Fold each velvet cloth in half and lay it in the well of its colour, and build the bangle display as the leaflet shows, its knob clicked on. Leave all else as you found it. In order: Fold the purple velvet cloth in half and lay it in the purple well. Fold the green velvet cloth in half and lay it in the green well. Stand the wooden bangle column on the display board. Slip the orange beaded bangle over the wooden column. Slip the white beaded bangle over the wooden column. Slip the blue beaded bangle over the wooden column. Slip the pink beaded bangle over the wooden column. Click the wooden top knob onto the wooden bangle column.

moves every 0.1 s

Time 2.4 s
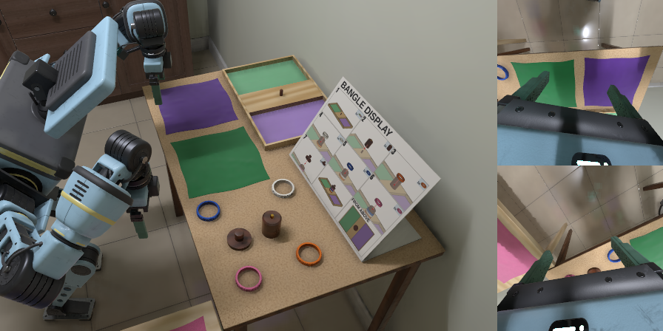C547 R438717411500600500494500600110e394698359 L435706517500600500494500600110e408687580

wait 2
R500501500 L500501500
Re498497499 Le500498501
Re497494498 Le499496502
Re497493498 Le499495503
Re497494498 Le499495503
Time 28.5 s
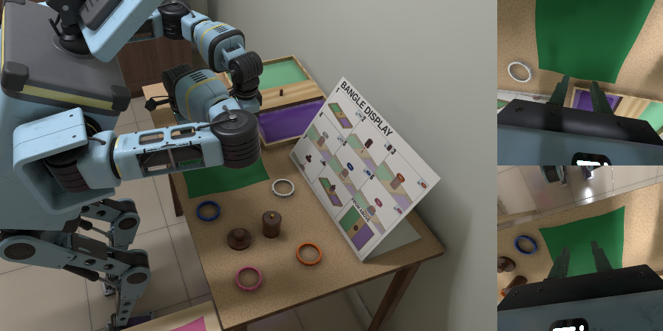C547 R456726484500600500469500595040e494660418 L499726498500600500469500595040e448669556

hold
hold
hold
hold
hold
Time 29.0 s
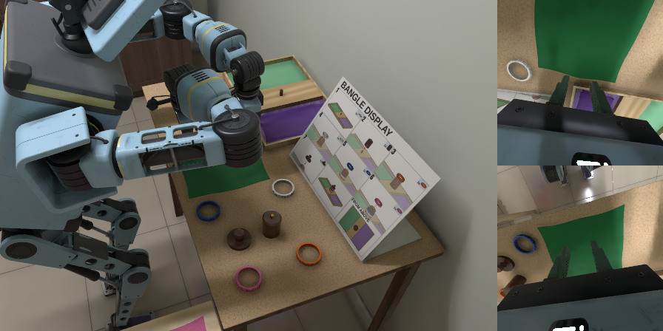C547 R457727485500600500469500595040e495660418 L500726499500600500469500595040e448669557

hold
R499506500 L500506500
R499514500 L499514499
R498526499 L499526499500501500500
R497535499500501500500 L499535499
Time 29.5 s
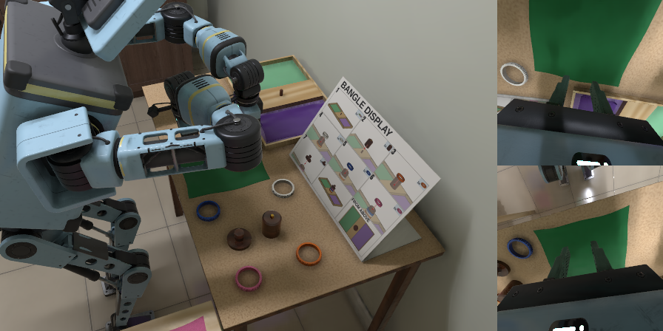C547 R456735484500600500469500595040e495664419 L500734498500600500470500595040e448673556

R496540499 L498540499500501500500
R497539500e499523505 L499539499
R498532499e498518505 L499532499500501500500
R499524499e499512502 L499524499
R499514500 L499514500
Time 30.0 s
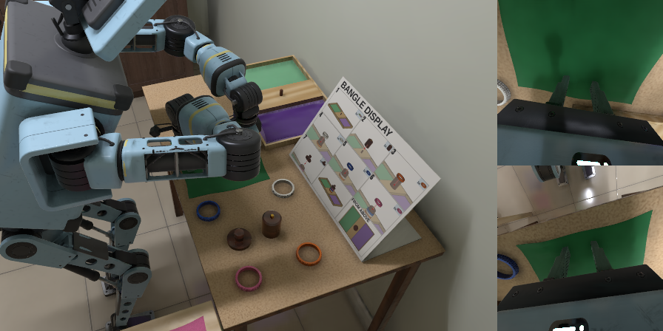C547 R455752484499600500470500595040e494675421 L499751498500600500471500596040e448682554

R499507500500501500500 L500507500
R500502500 L500503500
R500501500
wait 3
R500500500 L500500500
R500501500 L500502500
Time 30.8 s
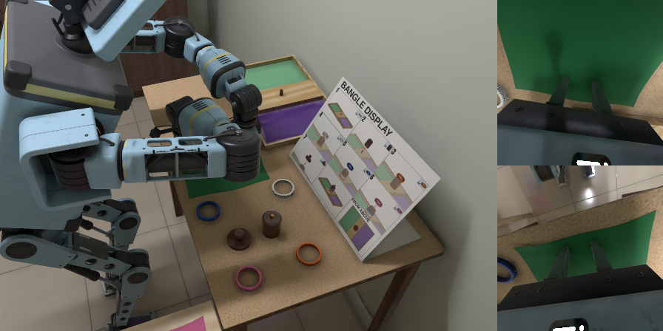C547 R455753484500600500471500596040e494676421 L499753498500600500471500596040e448683554

R500503500 L500503500
R500503500 L500504500
R500502500500500500493 L500503500500500500493
hold
hold
